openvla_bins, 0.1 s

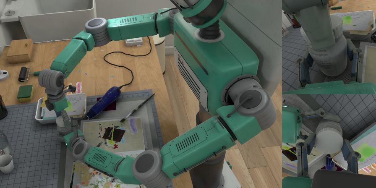R -326 109 1429, 6 76 65, -61 -49 62, 57. L -325 150 1467, -53 -35 78, 83 -39 39, 66. Base. Camera 1851, -5 -76 -65

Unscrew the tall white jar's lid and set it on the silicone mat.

128 124 124 128 128 127 105 128 128 128 128 128 128 126 128 128 128
